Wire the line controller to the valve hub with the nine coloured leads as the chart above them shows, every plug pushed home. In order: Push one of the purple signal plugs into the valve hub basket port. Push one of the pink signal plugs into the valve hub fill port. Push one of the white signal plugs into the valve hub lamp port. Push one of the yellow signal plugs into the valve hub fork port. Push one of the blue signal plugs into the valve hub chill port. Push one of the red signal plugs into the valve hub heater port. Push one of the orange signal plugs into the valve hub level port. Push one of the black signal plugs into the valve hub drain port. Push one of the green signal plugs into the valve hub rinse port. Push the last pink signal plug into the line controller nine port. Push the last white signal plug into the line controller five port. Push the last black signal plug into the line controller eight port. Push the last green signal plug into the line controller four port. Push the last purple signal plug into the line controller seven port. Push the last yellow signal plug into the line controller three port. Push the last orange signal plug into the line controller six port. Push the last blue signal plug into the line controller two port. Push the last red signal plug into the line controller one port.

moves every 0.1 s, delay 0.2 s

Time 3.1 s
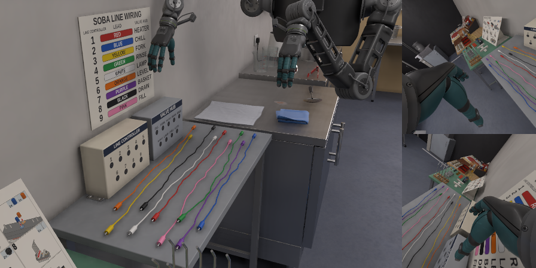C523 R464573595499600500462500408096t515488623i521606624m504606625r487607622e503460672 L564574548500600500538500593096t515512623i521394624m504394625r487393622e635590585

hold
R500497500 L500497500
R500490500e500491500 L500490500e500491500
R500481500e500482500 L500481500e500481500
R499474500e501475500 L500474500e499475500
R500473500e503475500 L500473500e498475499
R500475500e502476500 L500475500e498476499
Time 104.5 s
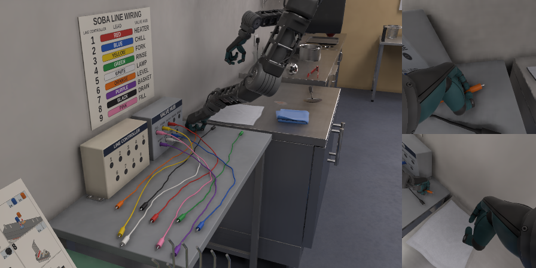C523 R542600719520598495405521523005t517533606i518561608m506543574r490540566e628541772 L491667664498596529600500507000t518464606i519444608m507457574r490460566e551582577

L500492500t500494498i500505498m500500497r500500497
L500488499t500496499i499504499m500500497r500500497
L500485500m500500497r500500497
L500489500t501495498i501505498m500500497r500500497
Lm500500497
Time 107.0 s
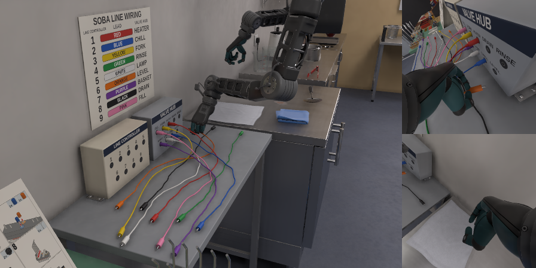C523 R542600719520598495405521523005t517533606i518561608m506543574r490540566e628542772 L492655627488597523538483591000t517463606i520446608m507455562r489457556e564586571

L487501503500496499500i501506497e487497510
L489500503
hold
hold
hold
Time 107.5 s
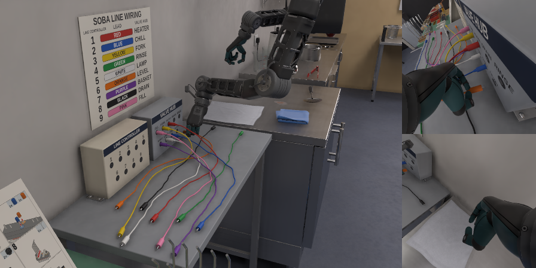C523 R542600719520598495405521523005t517533606i518561608m506543574r490540566e628542772 L486656627488597522527482595000t517463606i519446608m507455562r489457556e560586576

L496498501
L491498502
L489498503
L491499503
L493500503
L493500503
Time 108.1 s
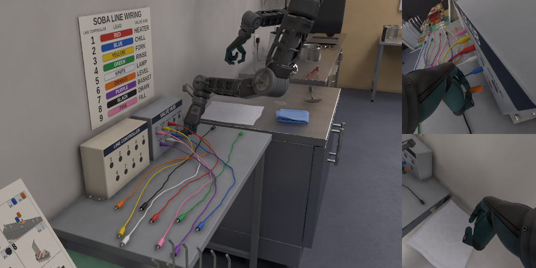C523 R542600719520598495405521523005t517533606i518561608m506543574r490540566e628542772 L484656627488597522527482595000t517463606i519446608m507455562r489457556e558585577

L494500504
L494499506
L491498507500500501500t502494497i501507496m500500501
L488495508t502492496i501508495
L488494507t502491496i501510494
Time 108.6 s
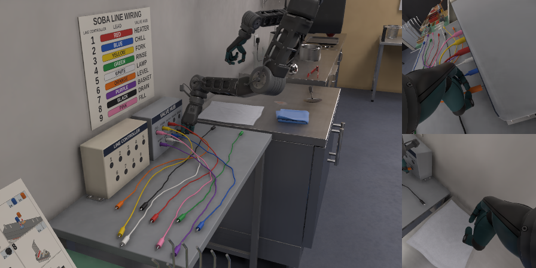C523 R542600719520598495405521523005t517533606i518561608m506543574r490540566e628542772 L481656629488597521527482595000t517463606i519446609m507455562r489457556e555584580

L489494506t503490495i502511493
L489496506t504490495i503512492
L489496507t504489494i503513491
L490497507
L491497506
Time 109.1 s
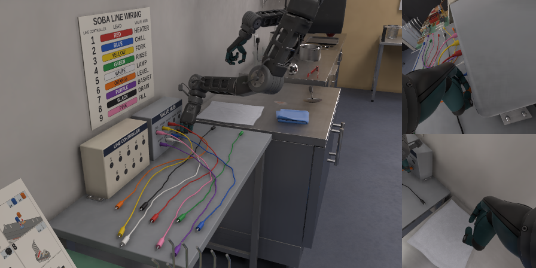C523 R542600719520598495405521523005t517533606i518561608m506543574r490540566e628542772 L479656630488597521527483595000t515462605i519445609m507455563r489457556e554583582

L493497504
L496498502
L501499500
L504500498
L504500498
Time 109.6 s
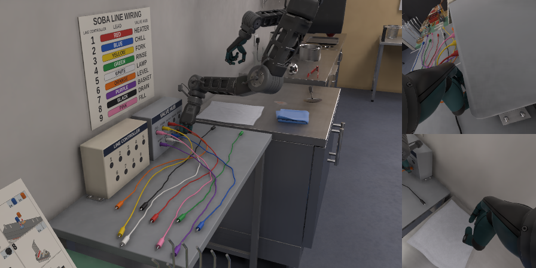C523 R542600719520598495405521523005t517533606i518561608m506543574r490540566e628542772 L479656630488597521527483595000t515461605i519445609m507455563r489457556e554583582

hold
hold
Lt502490495i502511494
L501500499t501497499i501503497m500500503r501502504
Lt500505500i499494499m499501508r501503507
L500500500t500508502i499491500m499500508r500501505
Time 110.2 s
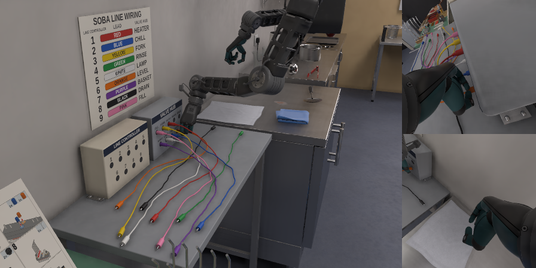C523 R542600720520598495405521523005t517533606i518561608m506543574r490540566e628542772 L479656630487597522528483595000t517462606i519446608m507455563r489457556e555584581

Lt500508502i498491500m500500506r500501506
L500499500t500505500m500500502
L502493499t500501499i499499500m500500502
L504487498
L508484498500503500500m500500501
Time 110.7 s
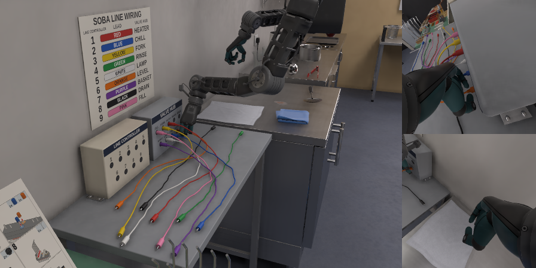C523 R542600719520598495405521523005t517533606i518561608m506543574r490540566e628542772 L479656630488597521527483595009t517470607i518437608m506455572r490460564e555584581

L511485500500506501500m500501501e506502483
L517486505500513502500
L521486511500520502500t500498500m500501501
L523488517501527503500t501497499i501504498
L522491521501531504500t500498500i500503500
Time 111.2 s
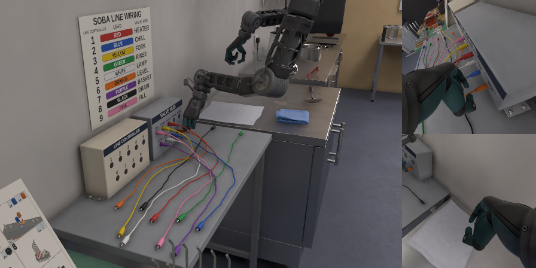C523 R542600719520598495405521523005t517533606i518561608m506543574r490540566e628542772 L484649630488597522536483592008t517470606i518436608m506456574r490460566e558585575

L520495523501533505500t501497498i501504498m500500499r500500499
L519498525501534504500t500500501i500500501m500499500r500500501e497495478
L517501527502534504500t500498499i500503499m500500499r500500499e494494480
L516502527502534504500t499502501i499499501m500500501r500500501e492493484
L516505527502534504500t500501501e491494487
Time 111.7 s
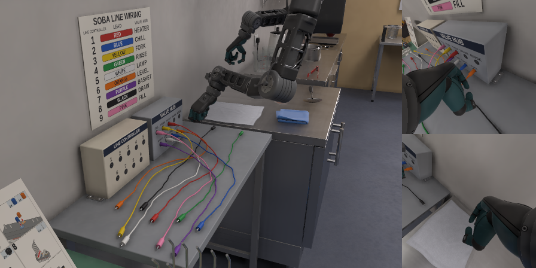C523 R542600719520598495405521523005t517533606i518561608m506543574r490540566e628542772 L495645641495596528578486561003t518466605i518440607m506457573r490460565e561584563

L515507527502533505500t500501501e489493490
L513510527502533505500
L513512526501534504500
L510515522501534504500
L508517518502533504500
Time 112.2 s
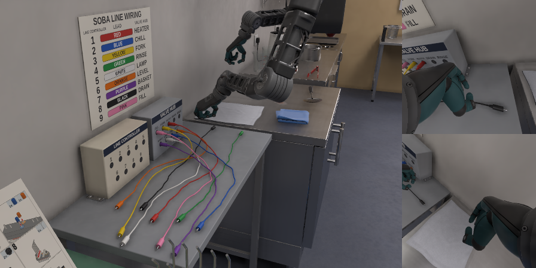C523 R542600719520598495405521523005t517533606i518561608m506543574r490540566e628541772 L503647653504595530599492512004t518467606i518439608m506457574r490460566e556581557

L504517511502528504500e478489499
L501514506501522503500e479490499
L499508501501512501500e487493500
L499504500501505500500e495497500
hold
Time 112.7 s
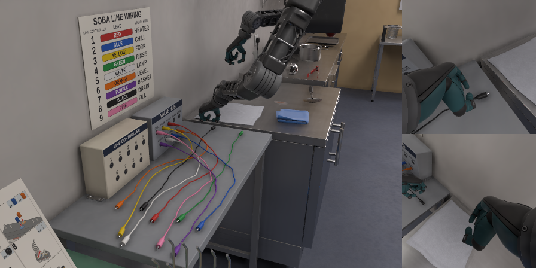C523 R542600719520598495405521523005t517533606i518561608m506543574r490540566e628542772 L508655662513596526591499458004t518467606i518439608m506457574r490460566e547577557

hold
hold
L503511504500498500500
L505521506500496500500
L507525506
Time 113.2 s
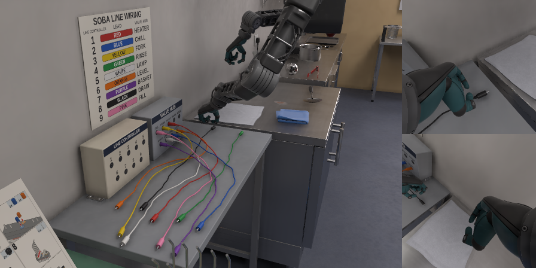C523 R542600719520598495405521523005t517533606i518561608m506543574r490540566e628541772 L508657662514596526587500451004t518467606i518439608m506457574r490460566e545576557

L503520503500497500500
L499514500
L500509500t500495500i501505500
L500506500
L500504500i501505500
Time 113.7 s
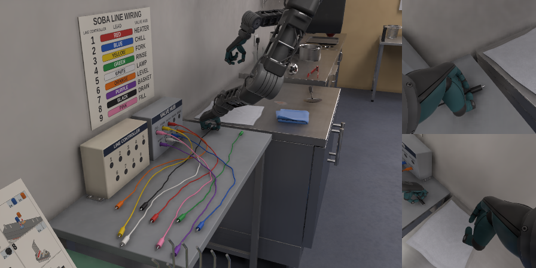C523 R542600719520598495405521523005t517533606i518561608m506543574r490540566e628541772 L509666664513596526590500456004t518467606i518439608m506457574r490460566e550580563

L500503500t499500500i500505500
Lt500499498i500503498m500500499r500500499
L501502499t500494496i501507496m500500497r500500497
L501501499t501489494i502509494
L501497499i502511494m500500497r500500497
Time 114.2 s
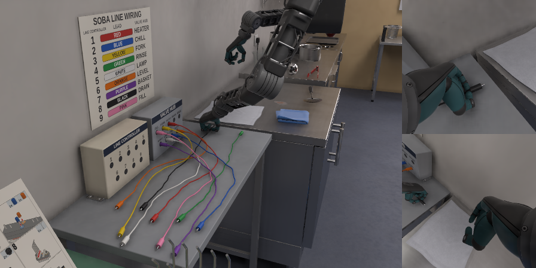C523 R542600719520598495405521523005t517533606i518561608m506543574r490540566e628541772 L509668665513596527590500456000t518464606i519445608m506457574r490460566e551581564

L500492500t501493497i501507497m500500497r500500497
L500486500t500497499i500504499m500500497
L499484500t501496498m500500497r500500497
L500489500i501505498m500500497
L500496500t501495498m500500497r500499497e495498497
